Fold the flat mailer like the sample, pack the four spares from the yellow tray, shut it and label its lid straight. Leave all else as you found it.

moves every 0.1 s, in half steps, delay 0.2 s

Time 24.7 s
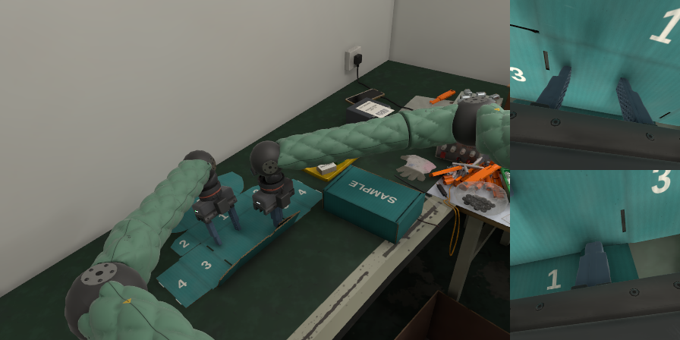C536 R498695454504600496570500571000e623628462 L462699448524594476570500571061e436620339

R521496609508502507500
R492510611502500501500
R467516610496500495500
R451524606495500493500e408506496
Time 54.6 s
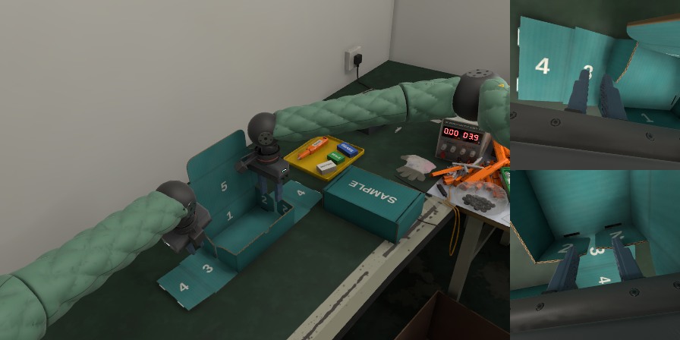C536 R494683470500600501426499568045e619614464 L446681422498595531566478572027e407595291

L501500498502500501507
L505506503518496496500
Re494508499 L511514513545490489493e483550444
Re494510499 L519514520553488491500e486560448
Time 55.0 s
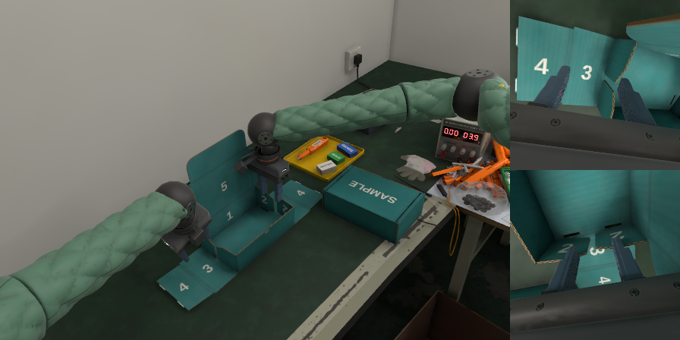C536 R494683470500600501426499568045e619614464 L447681423499594533566476571064e406597288

L529506526540490502485e498550487
L534498529521492512500e508532523
L528494527506492517492e512506544
L521502519489496524500
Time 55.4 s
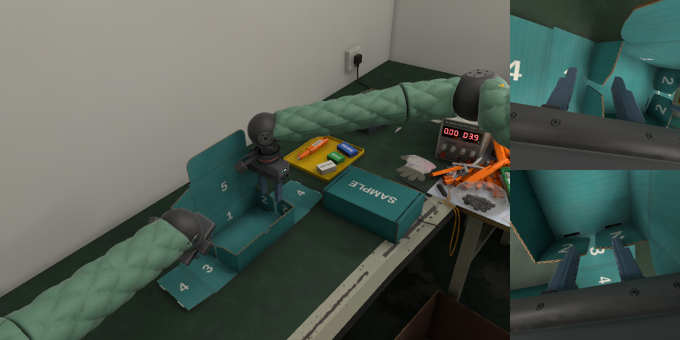C536 R494683470500600501426499568045e619614464 L451683428497580561560453565042e405607284

L515514513474498529500
L511514509475500525500
hold
hold
